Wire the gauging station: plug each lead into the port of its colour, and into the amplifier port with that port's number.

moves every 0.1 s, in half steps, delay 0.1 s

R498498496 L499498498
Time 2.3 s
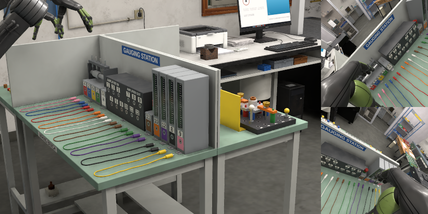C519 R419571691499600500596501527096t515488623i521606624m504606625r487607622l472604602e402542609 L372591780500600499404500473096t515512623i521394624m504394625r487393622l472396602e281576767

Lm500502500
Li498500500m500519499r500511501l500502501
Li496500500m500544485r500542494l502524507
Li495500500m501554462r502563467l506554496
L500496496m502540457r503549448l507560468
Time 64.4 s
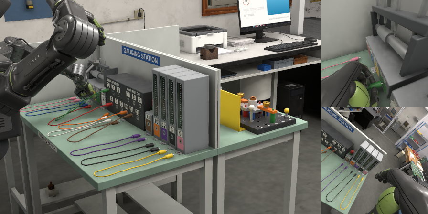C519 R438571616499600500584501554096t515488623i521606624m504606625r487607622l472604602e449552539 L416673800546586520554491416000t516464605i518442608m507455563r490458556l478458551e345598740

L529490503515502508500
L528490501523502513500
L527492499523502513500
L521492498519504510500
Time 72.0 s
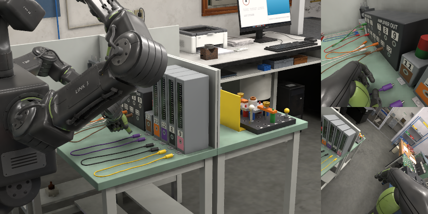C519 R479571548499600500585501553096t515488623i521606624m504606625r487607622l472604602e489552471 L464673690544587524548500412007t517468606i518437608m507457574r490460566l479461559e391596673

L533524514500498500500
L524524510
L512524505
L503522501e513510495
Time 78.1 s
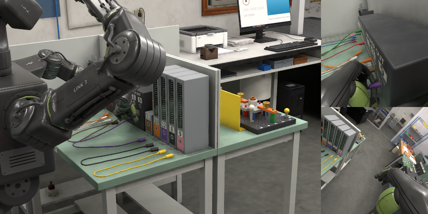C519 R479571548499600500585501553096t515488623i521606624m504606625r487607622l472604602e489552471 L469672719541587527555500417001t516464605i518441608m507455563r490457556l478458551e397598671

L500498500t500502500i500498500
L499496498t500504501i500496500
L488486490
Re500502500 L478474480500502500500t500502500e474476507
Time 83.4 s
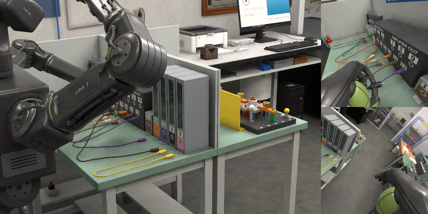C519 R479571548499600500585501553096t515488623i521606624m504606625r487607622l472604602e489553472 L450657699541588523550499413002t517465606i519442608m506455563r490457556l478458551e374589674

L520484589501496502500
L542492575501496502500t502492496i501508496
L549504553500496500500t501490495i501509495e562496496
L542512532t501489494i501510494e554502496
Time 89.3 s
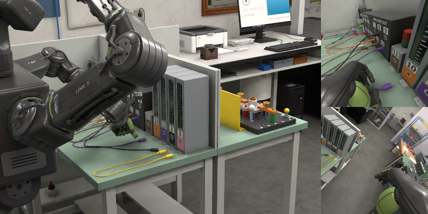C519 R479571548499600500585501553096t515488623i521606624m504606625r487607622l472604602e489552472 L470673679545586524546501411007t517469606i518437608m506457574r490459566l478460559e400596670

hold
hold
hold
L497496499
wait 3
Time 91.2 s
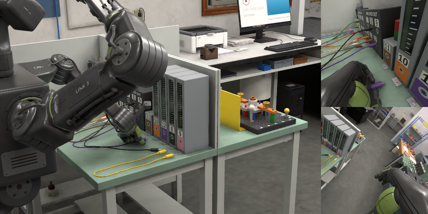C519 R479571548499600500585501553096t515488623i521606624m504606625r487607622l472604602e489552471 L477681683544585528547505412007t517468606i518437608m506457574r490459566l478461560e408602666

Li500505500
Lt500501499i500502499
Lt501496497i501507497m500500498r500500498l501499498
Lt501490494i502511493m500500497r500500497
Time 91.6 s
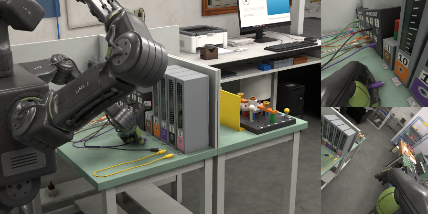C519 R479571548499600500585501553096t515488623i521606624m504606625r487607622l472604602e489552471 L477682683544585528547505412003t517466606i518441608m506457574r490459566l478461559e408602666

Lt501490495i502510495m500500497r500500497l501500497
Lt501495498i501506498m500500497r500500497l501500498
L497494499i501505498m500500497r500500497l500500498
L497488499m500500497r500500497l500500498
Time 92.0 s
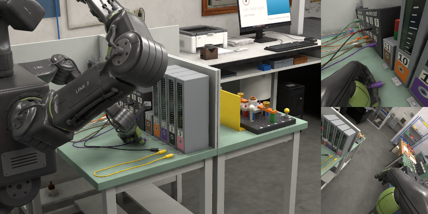C519 R479571548499600500585501553096t515488623i521606624m504606625r487607622l472604602e489552471 L477682683544585528547505412001t518465606i518442608m506457571r490459563l479461556e408602666

L497476499m500500497r500500497l500500498
L495462496498498501500e497472504
L500456484497496499500m500500497r500499497l500499498e504470500
L518458461496494500500e520480491
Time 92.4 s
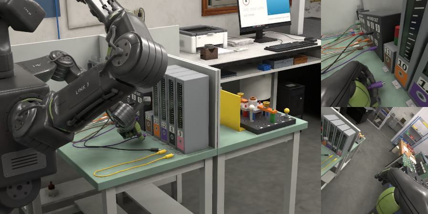C519 R479571548499600500585501553096t515488623i521606624m504606625r487607622l472604602e489553472 L476676682543586528548504412001t518465606i518442608m506456567r490460559l479460554e407599667

L540464447496494500500m500500497l500499498
L550480449494494501500m500499498r499499499
L550492462496494500500
L544504488496494500500
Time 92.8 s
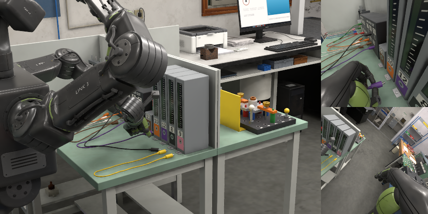C519 R479571548499600500585501553096t515488623i521606624m504606625r487607622l472604602e489552472 L483671673542587526551501414002t518465606i518442608m506456564r490459557l478459552e414597663

L531512504r500499499l500499499
L513506507
L501500502
hold
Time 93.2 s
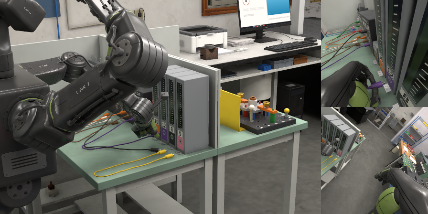C519 R480571548499600500585501553096t515488623i521606624m504606625r487607622l472604602e489552472 L491672672541588525553500415002t518465606i518442608m506456563r490457556l478458551e420599659

hold
L506498506502496499500
L515498510503494496500
L515496510503494496500
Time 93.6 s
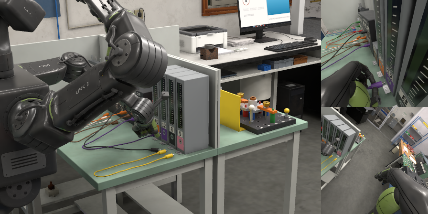C519 R479571548499600500585501553096t515488623i521606624m504606625r487607622l472604602e489552472 L492672673541587527555500416002t518465606i518442608m506456563r490457556l478458551e420599659

L511496508
L510496506
L507498505501500497500
L506498503i501506497
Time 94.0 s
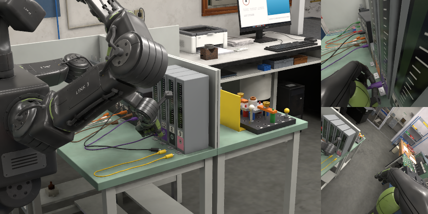C519 R479571548499600500585501553096t515488623i521606624m504606625r487607622l472604602e489552472 L494672674541586528556500417002t517465606i518442608m506456563r490457556l478458551e423600657

Lt501493497i501507496
Lt502492496i502509495
Lt502490496i502510495
Lt503487494i503513493
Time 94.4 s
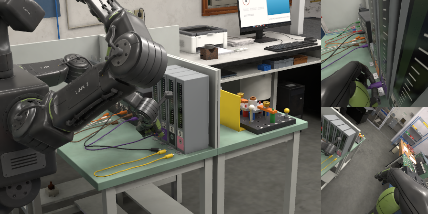C519 R479571548499600500585501553096t515488623i521606624m504606625r487607622l472604602e489552472 L495672675542586529557500418002t517465606i519442608m506456563r490457556l478458551e423600657

L505496502t503482490i503517489
L509496504501500497500t503482489
L512496505503502496500t503481489i504518488
L512496505t504481489i504519488
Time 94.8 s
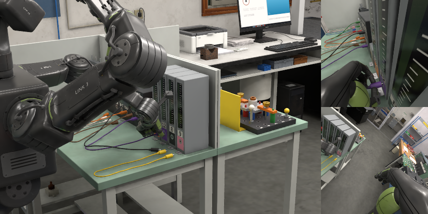C519 R479571548499600500585501553096t515488623i521606624m504606625r487607622l472604602e489552472 L495672675543586529557500418001t516464605i519441608m506456563r490457556l478458551e423600657

L514496506
L514498506502500499500
L515496508
L516496509
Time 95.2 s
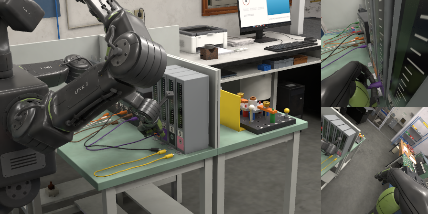C519 R479571548499600500585501553096t515488623i521606624m504606625r487607622l472604602e489552472 L496672675543585530556500417001t516464605i518441608m506456563r490457556l478458551e424601656

L515496510
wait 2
L506498506t503490496i502510495
L498498501500500500500t501500500i500501500
Lt500502500i500498500
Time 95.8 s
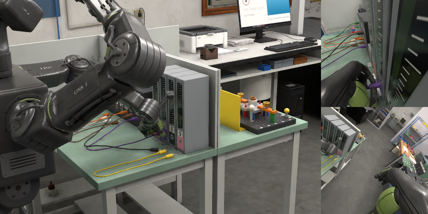C519 R479571548499600500585501553096t515488623i521606624m504606625r487607622l472604602e489552472 L496672676544585530556500417001t515464605i518441608m506456563r490457556l478458551e424601656

L497496499t500504501i500496500
L487488493500504500500
L477476487500508500500t500502500
L470472482500518500500t501500500m500501503r500501502l500501501
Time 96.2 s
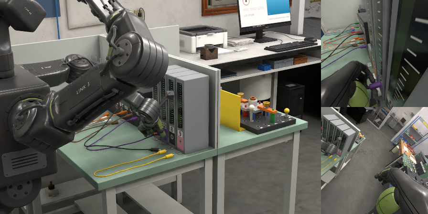C519 R480571548499600500585501553096t515488623i521606624m504606625r487607622l472604602e489552472 L496672675543585530556500417006t515468606i518438608m506456563r490457556l478458551e423600657

L468476479498528501500m500500506r500503503l501503503
L468488474498534501500t502500501m500501507r500502506l500501504
L470498469499536503500t502501500m500500506r500501504l500501503
L472504465501536502500m500500505r500500503l501501505
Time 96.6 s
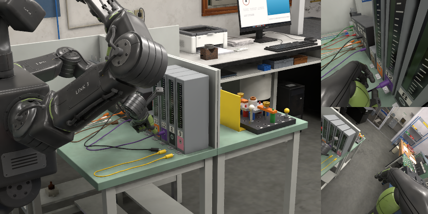C519 R479571548499600500585501553096t515488623i521606624m504606625r487607622l472604602e489552472 L490667670548585521539500408007t516468606i518437608m506456569r490460559l478460553e414595663

L472510465500534500500r500500502
L476512468498534501500r500500502l501500504
L478514471498534501500m500500501r500500502l500500502
L481518478498530501500r500500502
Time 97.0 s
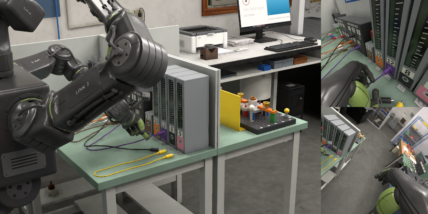C519 R479571548499600500585501553096t515488623i521606624m504606625r487607622l472604602e489552472 L485669663551586508514500401007t518469606i518437608m506456574r490460563l479461558e406593667

L485520485498522501500r500500502
L494512492500512500500
hold
L499498498500502500500
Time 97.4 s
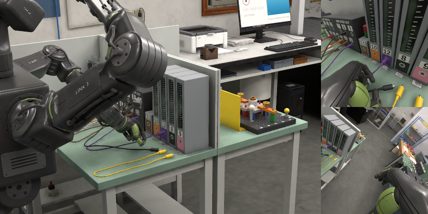C519 R479571548499600500585501553096t515488623i521606624m504606625r487607622l472604602e489552472 L482673659552586499497500400007t518469606i518437608m506456574r490460566l479461560e401595669

hold
L497498499
hold
hold
L519510501503494501500
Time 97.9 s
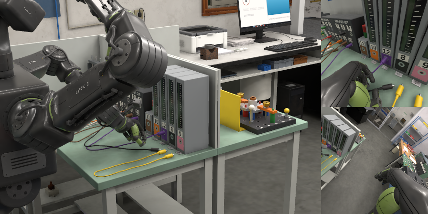C519 R479571548499600500585501553096t515488623i521606624m504606625r487607622l472604602e489552472 L482673659552586498496500400007t518469606i518437608m506456574r490460566l479461560e401595669

L538520503504490500500
L539526502506490499500
L528526501504492500500e542520477
Re500498500 L513524500e526514486
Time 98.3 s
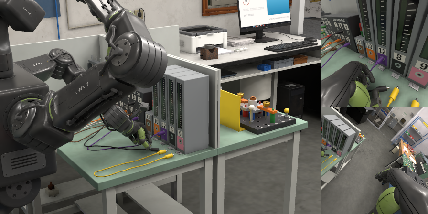C519 R480571548499600500585501553096t515488623i521606624m504606625r487607622l472604602e489552472 L488677659551586503502503400007t518469606i518437608m506456574r490460566l479461560e409598666

L504522500i499500499
L498518501
hold
hold
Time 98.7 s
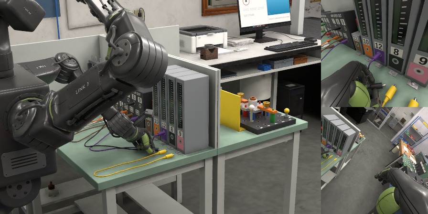C519 R479571548499600500585501553096t515488623i521606624m504606625r487607622l472604602e489552472 L490682660551586505504503400007t518469606i518437607m506456574r490460566l479461560e412601664

L499502498500500500500t500500501
hold
hold
L498500501
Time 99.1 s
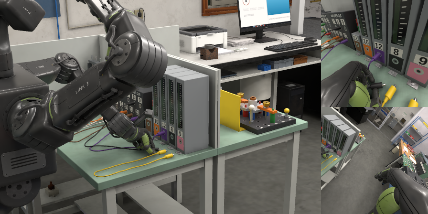C519 R479571548499600500585501553096t515488623i521606624m504606625r487607622l472604602e489552472 L490682659551586505504504400007t518468606i518437607m506456574r490460566l479461560e412601664

Lt499501501i499500501
hold
Lt499497501i500503501
Lt500496500i501505500
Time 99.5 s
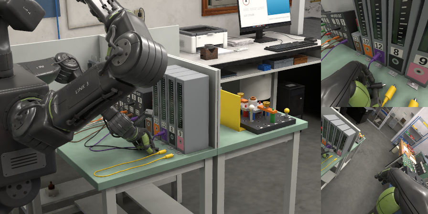C519 R479571548499600500585501553096t515488623i521606624m504606625r487607622l472604602e489552472 L490681660551586505504504400007t518469606i518437608m506456574r490460566l479461560e412601664

L498502501t500496500i501506499
Lt500502500i501504499
Lt500498498i501505497m500500499
Lt501492496i502509495m500500497r500500497l501499498
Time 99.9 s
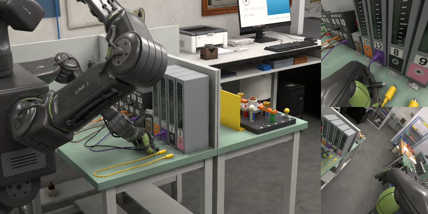C519 R479571548499600500585501553096t515488623i521606624m504606625r487607622l472604602e489552472 L490681660551586505504504400003t518466607i518441609m506456574r490460566l479461560e412601664

Lt501487493i502513492
Lm500500497r500500497l501500497
Lt501487494m500500497r500500497l500500497
L497494499m500500497
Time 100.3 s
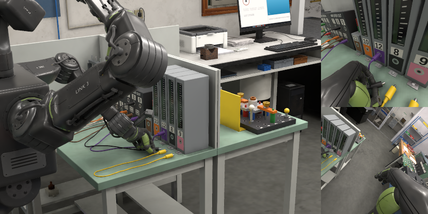C519 R479571548499600500585501553096t515488623i521606624m504606625r487607622l472604602e489552472 L490682660551586505504504400002t518466606i519443607m507456571r490460563l479461557e412601664

L497486499m500500497r500500497l500500498
L496474497500492500500t501490495i502509496m500500497r500499497l501499498
L495462496500482500500t500492496i501507497m500500497l501499498
L494454494498474501500t500494497i501506498m500500497r500499497l500499498
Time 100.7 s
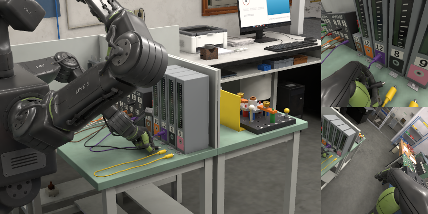C519 R479571548499600500585501553096t515488623i521606624m504606625r487607622l472604602e489552472 L490679660551586506506503400002t518466606i519443607m507456567r490460559l479460554e412599664

L496450493496470500500m500500497l500500498
L503456494498468501500m500499498r500499498l500499498
L514468492498468501500l500499499
L527490495498468501500r499498499
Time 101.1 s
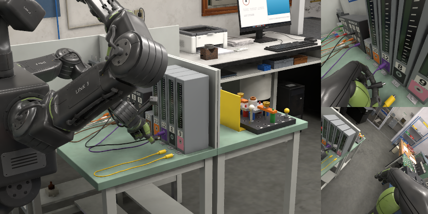C519 R479571548499600500585501553096t515488623i521606624m504606625r487607622l472604602e489552472 L489670659548586515527502404002t518466607i519443608m507456563r490459556l479459551e416596662

L535510502498468501500
L533518507498472501500
L526516511498478501500
L514506509500486500500
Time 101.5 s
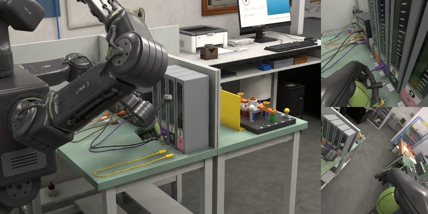C519 R480571548499600500585501553096t515488623i521606624m504606625r487607622l472604602e489552472 L496671659542587524548501412002t518466607i519443608m507455563r490457556l478458551e426600654

L502500504
hold
L498498501499500498500
hold
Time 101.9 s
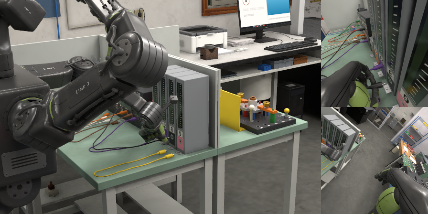C519 R479571548499600500585501553096t515488623i521606624m504606625r487607622l472604602e489552471 L498672660540588526554501416002t518466607i519443608m507455563r490457556l478458551e428601652

L502500504500494500500
L506500506501488497500
L510500506501484497500
L508500507501484497500
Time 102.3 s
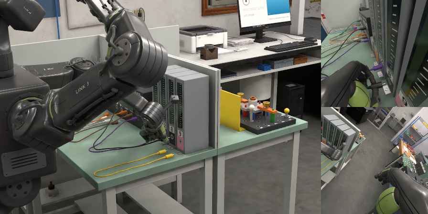C519 R480571548499600500585501553096t515488623i521606624m504606625r487607622l472604602e489552471 L499673661540587528557500418002t518466607i519443608m507455563r490457556l478458551e429602651

L507500505
L507498505
L508496507501498497500
L508496507502500495500
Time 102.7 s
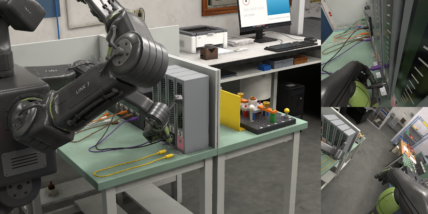C519 R480571548499600500585501553096t515488623i521606624m504606625r487607622l472604602e489552471 L501673662539587531563500423002t518466607i519443608m507455563r490457556l478458551e432604648

Lt501492496i501507496
L503498505503500496500t502491496i501508496
L502498504t502490495i501510495
Lt503488494i502511494
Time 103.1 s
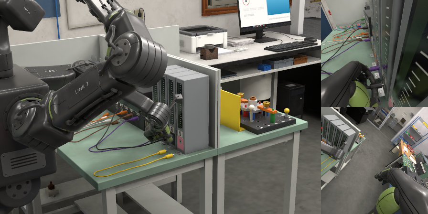C519 R479571548499600500585501553096t515488623i521606624m504606625r487607622l472604602e489552472 L502673663541586532564499423002t516466606i519443607m507455563r490457556l478458551e432604647

L502498504500500500500t503487493i502512493
Lt503484491i503515491
L505496502503500496500t504481489i502518489
L510494502503500494500t504480488i500518488
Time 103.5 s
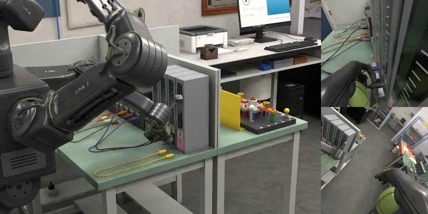C519 R479571548499600500585501553096t515488623i521606624m504606625r487607622l472604602e489552472 L502673664540585533564499423002t516466606i522443608m507455563r490457556l478458551e432604647

L509494504503502494500
L511494508503502494500
L512494510
L515494510
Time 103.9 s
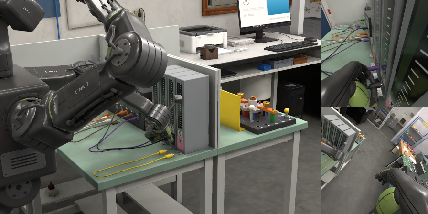C519 R479571548499600500585501553096t515488623i521606624m504606625r487607622l472604602e489552472 L503673664544583534563499423001t515465605i518443608m507455563r490457556l478458551e432605647

L516494512501500497500
L515494510
L512494510
hold
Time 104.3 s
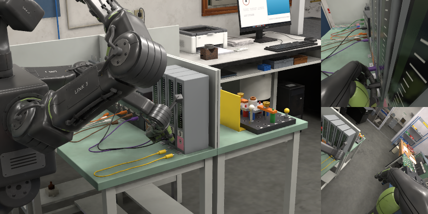C519 R479571548499600500585501553096t515488623i521606624m504606625r487607622l472604602e489552472 L504673664544583535564498423001t514465605i518442608m507455563r490457556l478458551e433605646

L512496510
hold
L511496508t506481489
L505498504500500500500t505487493i503513492m500500503r500501502l500500501
L498498501t504497498i501503497m500500506r500501503l501502505
Lt504503501i500496500m500501510r500502506l500501505
